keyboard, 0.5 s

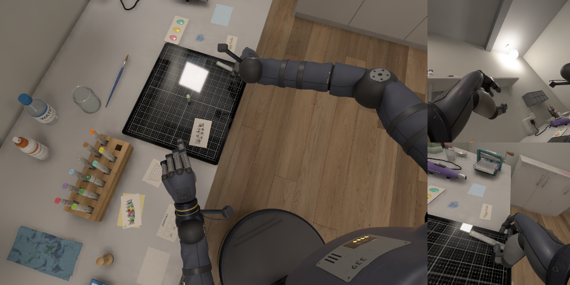R 93 841 571, -31 93 17, 48 1 88, 16, tips 17 25 106, 17 68 108, 6 44 74, -10 40 66, -21 39 60. L -73 669 216, -19 11 98, 5 99 -10, 17, tips 15 -25 124, 15 -69 125, 6 -44 75, -10 -40 66, -21 -39 60. Camera 881, 1 95 32, 100 -2 0

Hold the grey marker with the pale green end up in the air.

R> d1 f16 s1 e1
